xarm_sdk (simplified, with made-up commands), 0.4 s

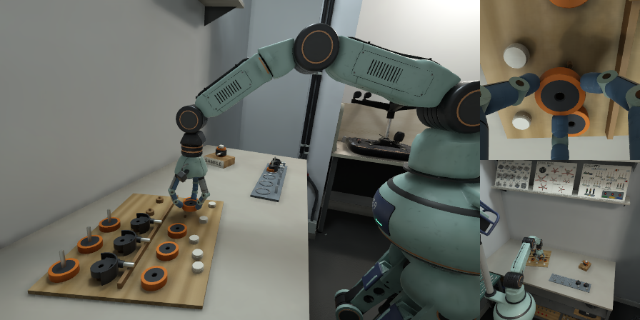R 628 119 52, -1 0 -100, 95 -32 -1, 44, tips 0 -30 146, 26 15 146, -26 15 146. Base. Camera 340 710 391, 23 -93 -29, -96 -26 9
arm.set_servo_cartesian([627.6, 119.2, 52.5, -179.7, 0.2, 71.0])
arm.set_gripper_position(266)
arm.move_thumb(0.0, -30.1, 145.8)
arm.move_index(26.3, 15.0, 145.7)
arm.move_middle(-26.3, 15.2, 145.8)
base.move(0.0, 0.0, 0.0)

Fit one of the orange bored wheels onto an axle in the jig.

arm.set_servo_cartesian([595.5, 23.1, 69.1, -179.8, 0.2, 61.8])
arm.set_gripper_position(178)
arm.move_thumb(0.0, -21.5, 143.3)
arm.move_index(14.3, 8.7, 141.5)
arm.move_middle(-14.9, 8.9, 141.7)
